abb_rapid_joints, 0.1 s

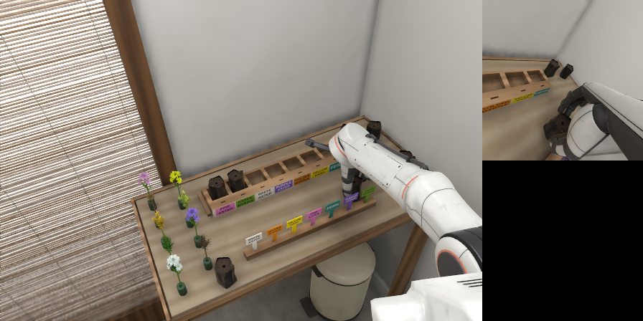R joints 7 -3 116 -52 55 54, 563 -151 73, 0 0 -100, 56 -83 0, 60, tips 21 27 176, 34 108 178, 9 108 178, -14 57 93, -30 55 84. Torso joints 341. Base. Camera -80 356 918, 70 -19 -68, -33 -94 -8
MoveAbsJ [7.5,-3.1,115.7,-52.0,55.3,54.4], vmax, fine, tool0;
g_MoveTo 59.9;
Set_thumb [21.2,26.9,176.5];
Set_index [33.9,108.2,177.8];
Set_middle [9.3,107.9,178.0];
Set_ring [-13.8,57.0,93.4];
Set_little [-30.1,55.4,84.1];
Set_torso [340.6];
Set_base [0.0,0.0,0.0];

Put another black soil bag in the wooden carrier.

MoveAbsJ [7.4,-3.1,116.1,-52.1,54.9,55.0], vmax, fine, tool0;
g_MoveTo 57.3;
Set_thumb [21.3,28.6,176.4];
Set_index [33.4,107.2,177.7];
Set_middle [9.3,106.6,177.6];
Set_ring [-14.8,57.1,93.2];
Set_little [-29.7,55.4,84.4];
Set_base [0.0,0.1,0.0];
